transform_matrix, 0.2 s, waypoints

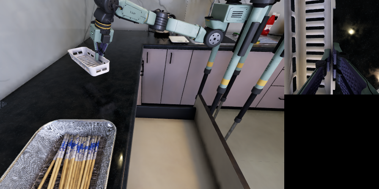R 868 301 950, 33 -13 -93, -71 -68 -16, 2. Camera 628 927 1198, 3 -80 -60, -100 -5 1
matrix: 0.619 -0.711 0.334 0.868 -0.718 -0.685 -0.126 0.301 0.318 -0.162 -0.934 0.950; gripper: 0.002

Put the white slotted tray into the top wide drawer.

matrix: 0.631 -0.699 0.337 0.865 -0.707 -0.697 -0.120 0.303 0.319 -0.162 -0.934 0.950; gripper: 0.000
